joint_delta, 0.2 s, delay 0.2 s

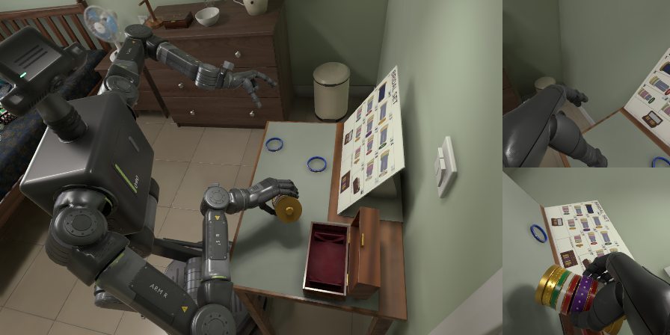R joints 49 34 -83 126 -11 -77 55, 431 -38 119, 54 -10 -84, 75 52 42, 61, tips 15 7 125, 22 83 125, 4 84 126, -12 81 122, -27 84 109. L joints 44 90 -62 132 17 -56 138, 441 375 202, 58 -35 -74, -58 -81 -8, 95, tips 15 8 124, 24 -101 126, 6 -102 125, -10 -40 66, -21 -39 60. Torso joints 336. Camera 430 -557 915, -8 64 -76, 98 -9 -18

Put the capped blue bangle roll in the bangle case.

R468590587522569538619485t499539492i499478497m500487498r500496499l500500500 L499500499499497501502499t500500500i500500500m500500500r500500500l500500500 T501
